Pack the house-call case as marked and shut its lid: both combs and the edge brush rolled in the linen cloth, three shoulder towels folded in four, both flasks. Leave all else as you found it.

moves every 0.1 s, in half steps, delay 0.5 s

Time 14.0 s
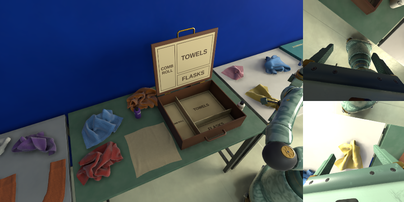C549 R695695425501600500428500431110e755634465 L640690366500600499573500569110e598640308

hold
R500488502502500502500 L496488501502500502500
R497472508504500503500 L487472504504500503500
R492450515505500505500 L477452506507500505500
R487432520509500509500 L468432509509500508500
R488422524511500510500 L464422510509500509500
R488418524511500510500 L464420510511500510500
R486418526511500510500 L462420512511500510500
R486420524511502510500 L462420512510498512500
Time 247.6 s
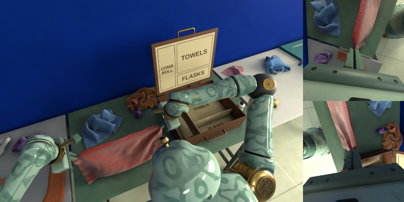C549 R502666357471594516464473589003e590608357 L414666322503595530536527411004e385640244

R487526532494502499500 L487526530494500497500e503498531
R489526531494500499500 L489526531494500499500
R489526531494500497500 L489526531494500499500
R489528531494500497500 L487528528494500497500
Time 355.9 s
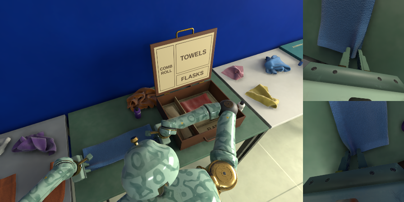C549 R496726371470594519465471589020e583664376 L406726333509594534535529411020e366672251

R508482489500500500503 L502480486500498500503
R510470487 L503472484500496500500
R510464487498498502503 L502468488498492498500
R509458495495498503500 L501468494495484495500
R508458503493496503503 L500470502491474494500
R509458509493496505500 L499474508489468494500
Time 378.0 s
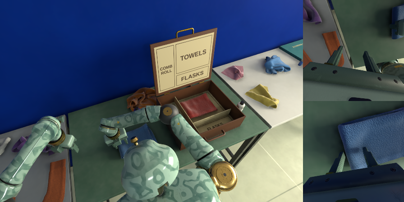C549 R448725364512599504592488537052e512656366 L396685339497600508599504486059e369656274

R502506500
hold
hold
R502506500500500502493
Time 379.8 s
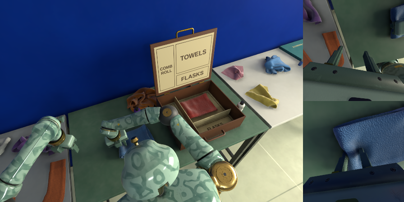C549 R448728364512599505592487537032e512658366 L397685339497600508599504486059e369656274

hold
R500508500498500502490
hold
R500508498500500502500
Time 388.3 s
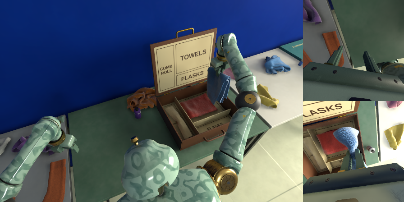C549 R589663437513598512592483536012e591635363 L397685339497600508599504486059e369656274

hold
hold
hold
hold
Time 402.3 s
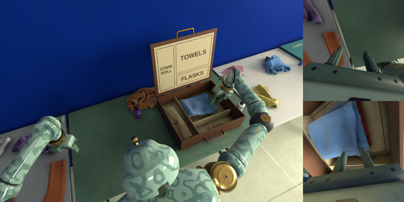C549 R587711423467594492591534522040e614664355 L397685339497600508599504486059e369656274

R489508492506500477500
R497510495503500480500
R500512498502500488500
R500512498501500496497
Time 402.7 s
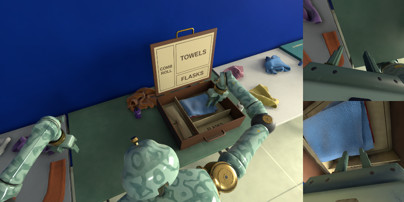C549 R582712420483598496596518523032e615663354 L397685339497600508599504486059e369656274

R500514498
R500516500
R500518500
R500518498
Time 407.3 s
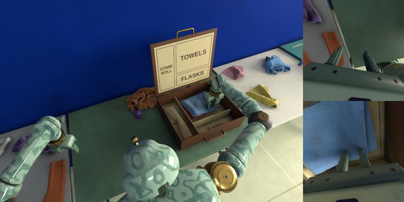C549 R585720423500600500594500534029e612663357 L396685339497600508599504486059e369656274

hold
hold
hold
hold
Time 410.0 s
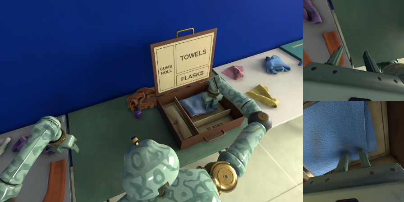C549 R582721422500600500597500525029e612663357 L397685339497600508599504486059e369656274

R500468498500498500500
R500462498500496500500
R500462500
R500468500500496500500
R500474500502490500500
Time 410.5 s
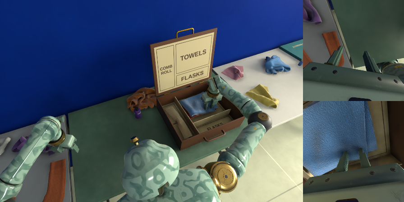C549 R581720422500600500597500524029e612663357 L397685339497600508599504486059e369656274

R502482498504482501500
R502486498504474499500
R503488496504468499500
R503488496506466499500
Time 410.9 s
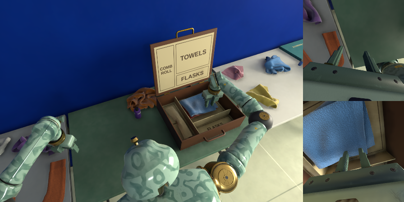C549 R581713422500600500597500526029e612661357 L396685339497600508599504486059e369656274

R505490495506466499500
R505490495506466499500
R503492494506466501500
R505492493506466501500
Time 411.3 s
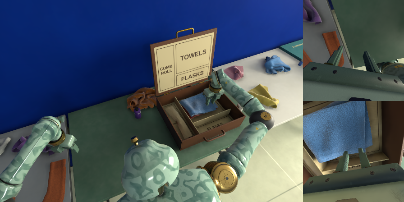C549 R582708422500600502593499538029e613660356 L397685339497600508599504486059e369656274

R505492493506466499500
R505494493506468499500
R505496493506468499500
R505496493506466501500
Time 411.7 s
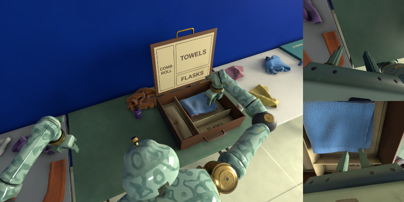C549 R582706421500600506580496560029e615660354 L397685339497600508599504486059e369656274

R505496493506466501500
R503498494508466499500
R503498494509466497503
R505500495509468495500
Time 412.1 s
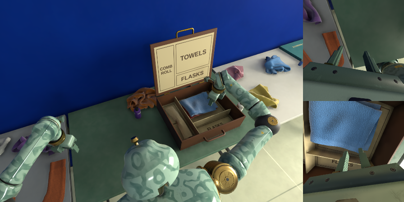C549 R583705420498599511562493578029e617661351 L396685339497600508599504486059e369656274

R505500497509468495500
R505502497509466495500
R505502497509468493500
R503504496509468493500
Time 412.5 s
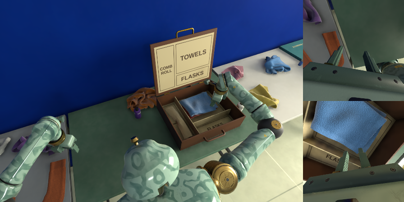C549 R584705419494599515540489591029e620663348 L397685339497600508599504486059e369656274

R503504496509468495503
R503506494509466495500
R505506497509468495500
R503508496509468495500
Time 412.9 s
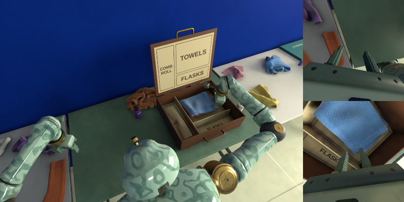C549 R585705418493598520516482597032e622665345 L396685339497600508599504486059e369656274

R503508496509468495500
R503506496507474495500
R502504498505482497500
R502502498502490498500
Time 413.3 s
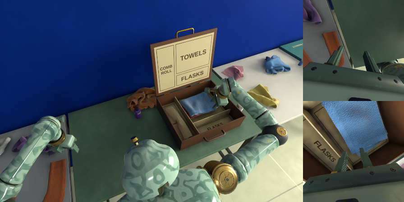C549 R586706417492597524491475596035e624667342 L396685339497600508599504486059e369656274

hold
hold
hold
R502508500
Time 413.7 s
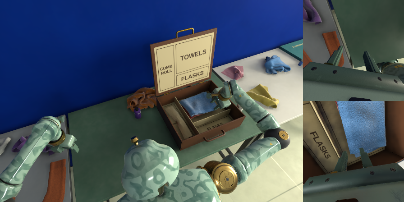C549 R586708417489595528469470590035e625669339 L397685339497600508599504486059e369656274

R504516501500500500497
R506524501
R506526501
R506526499
R504524499
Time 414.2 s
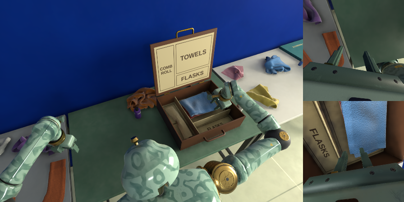C549 R586708417489595529464469588035e626670339 L396685339497600508599504486059e369656274

R502520500
R500518500
R500516502
R500514502
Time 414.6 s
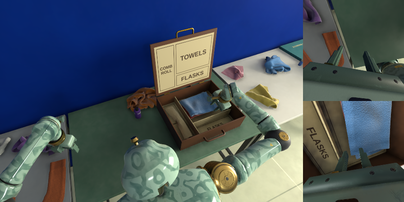C549 R587713417489595528464470588032e626671338 L397685339497600508599504486059e369656274

R500512502
R499510504
R500506502
R500502502
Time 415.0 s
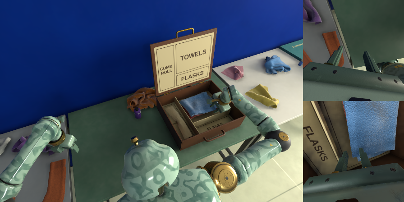C549 R588718417489595528464470588032e626671337 L396685339497600508599504486059e369656274

hold
R500500500
hold
hold
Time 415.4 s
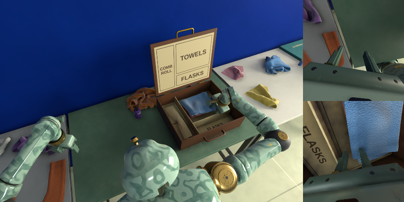C549 R588721418489595528464470588032e626671338 L397685339497600508599504486059e369656274

R500498498500500500497
R498498500
R498498502500500500497
R500498502
R500498502500500500496
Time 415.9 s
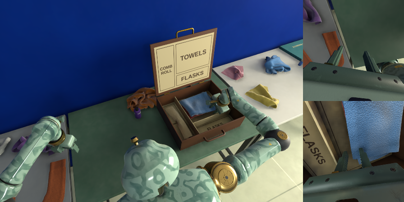C549 R588721419489595528464469588032e626671338 L397685339497600508599504486059e369656274

R499498504
R497498504500500500496
R498496502
R500496502502500500496
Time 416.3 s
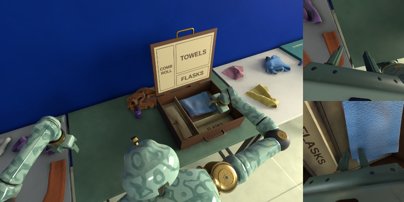C549 R587721419489595528464470588026e626671338 L396685339497600508599504486059e369656274

R499498504
R499498504500500500496
R497498504
R498496502
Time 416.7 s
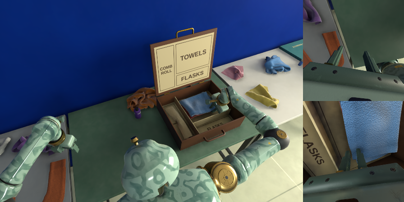C549 R587721420489595528464470588018e625671339 L397685339497600508599504486059e369656274

hold
R500498500
R500500500500500500497
R500500500500500500508
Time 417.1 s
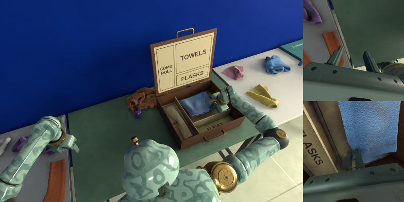C549 R587721420489595529464469588010e625670340 L397685339497600508599504486059e369656274

R500498500
hold
R500498500
hold
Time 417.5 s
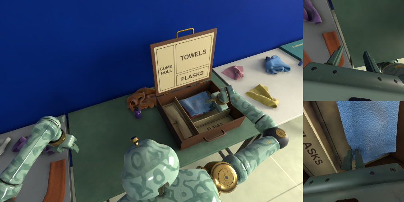C549 R587720421489595529464469588010e625670340 L397685339497600508599504486059e369656274

hold
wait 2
R500500500500500500497
hold
hold
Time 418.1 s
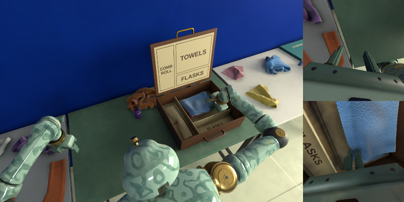C549 R586720421489595529464469588008e625670341 L397685339497600508599504486059e369656274

R500498498500500500506
hold
R500498498500500500495
hold
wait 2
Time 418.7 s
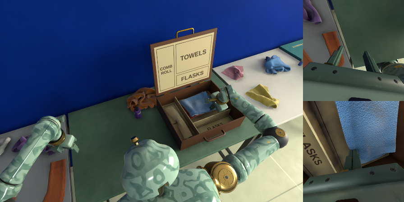C549 R586720421489595529464469588001e625670341 L396685339497600508599504486059e369656274

hold
hold
hold
R500494500
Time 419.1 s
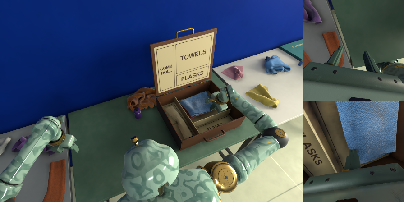C549 R586720421489595528464470588000e625670341 L396685339497600508599504486059e369656274

R500490500500500500510
R502486498500500500507
R503484496
R501484494500500502508
R501484492500500500524
R504486488
R504488486502500500508
R502492486
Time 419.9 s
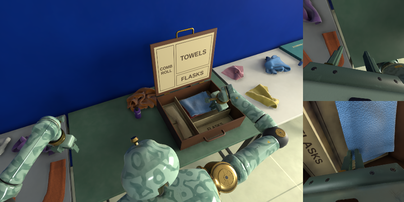C549 R587719421489595528464470588004e625670341 L396685339497600508599504486059e369656274

R502496488
hold
hold
hold
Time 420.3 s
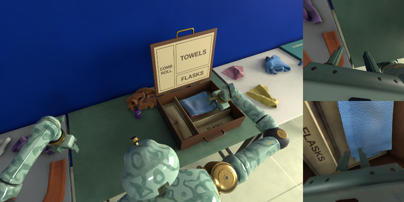C549 R587716419489595528464469588028e625670339 L396685339497600508599504486059e369656274

R500498498506500503500
R500498498511500506500
R500498498519500507500
R498498498527500510500
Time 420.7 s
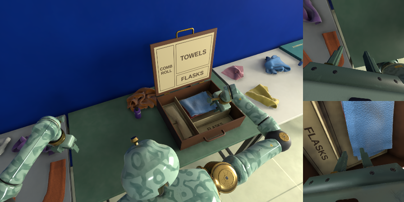C549 R587715417489595529464469588036e626671337 L396685339497600508599504486059e369656274

R496496497530500513500e516532448
R498496498528500513500
R498496502527500510500
R498500502523500510500
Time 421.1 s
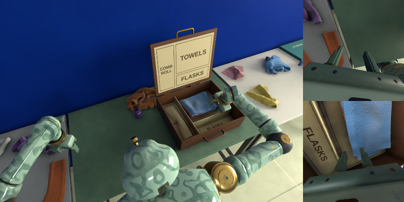C549 R587714417486593534465463586036e627672335 L397685339497600508599504486059e369656274

R498502502513500506500
R500504502e501512492
R499506504502500500500
R499506504
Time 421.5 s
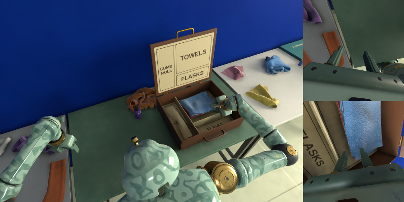C549 R587714417479582553469443576036e631678325 L397685339497600508599504486059e369656274

R499508506
R497510506
R497512508
R496512510
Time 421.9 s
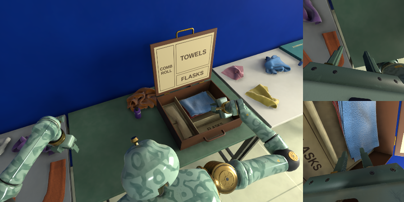C549 R586715418476577560471436571036e632681321 L396685339497600508599504486059e369656274

R494512511
R494512513
R496512512
R497508508
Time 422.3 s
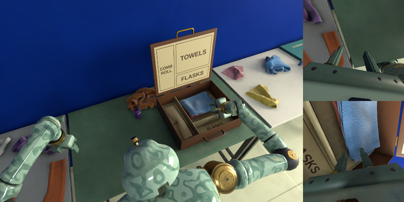C549 R586717419476576560472436571036e631681322 L396685339497600508599504486059e369656274

R497502504500500500497
R500500500500500500508
hold
hold
